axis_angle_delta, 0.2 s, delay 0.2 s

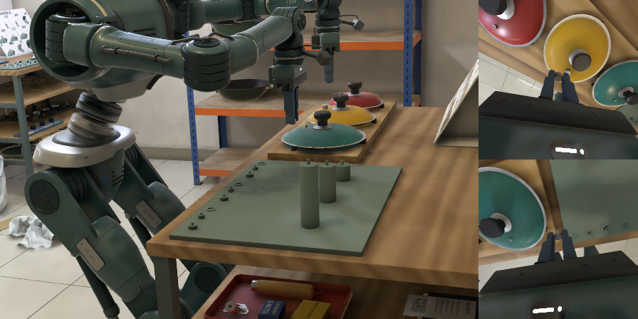R 425 33 109, 0 0 -100, 2 -100 0, 15. L 419 397 134, 0 -1 -100, 36 -93 1, 15. Base. Camera 883 -1448 461, -36 89 -28, 93 35 -6

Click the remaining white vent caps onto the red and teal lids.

right position: 0.0 8.7 1.0; rotation: 0.66 -0.71 0.24 0.3; gripper: 0.0
left position: -0.1 11.2 -0.4; rotation: 0.00 -0.03 1.00 6.8; gripper: 0.0
base: 0.0 0.0 0.0
